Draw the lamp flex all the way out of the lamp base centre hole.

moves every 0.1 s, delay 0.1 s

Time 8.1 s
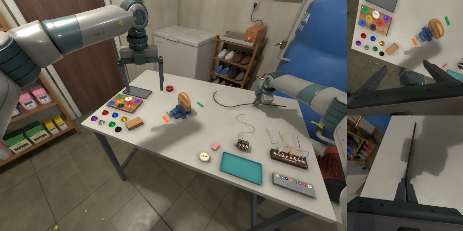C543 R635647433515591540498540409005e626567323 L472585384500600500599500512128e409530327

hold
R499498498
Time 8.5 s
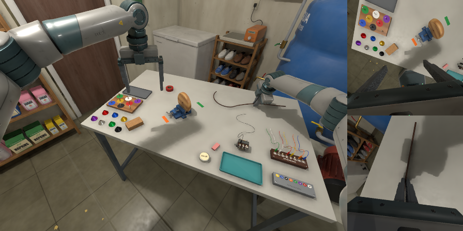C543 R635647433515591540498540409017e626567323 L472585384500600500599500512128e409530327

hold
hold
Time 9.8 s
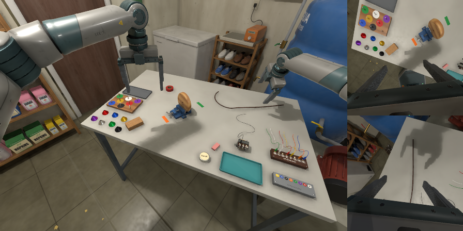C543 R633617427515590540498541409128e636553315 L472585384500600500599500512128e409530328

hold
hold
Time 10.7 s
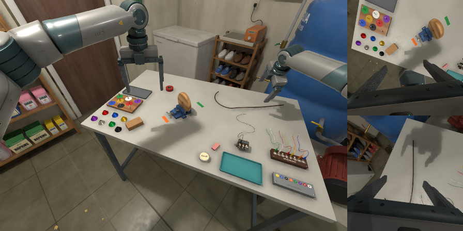C543 R633616427515590540497541409128e636553315 L472585384500600500599500512128e409530327

done
